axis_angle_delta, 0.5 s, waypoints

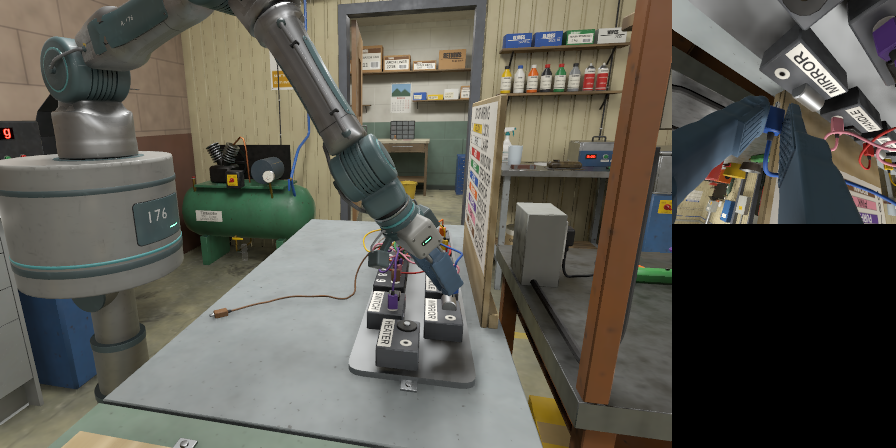R 767 -93 969, 50 34 -80, -52 85 3, 15. Base. Camera 735 -749 1237, -22 94 -25, 97 22 -2

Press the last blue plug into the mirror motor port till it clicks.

position: 0.2 -0.3 -1.7; rotation: -0.18 -0.62 -0.77 0.2; gripper: 0.0
base: 0.0 0.0 0.0
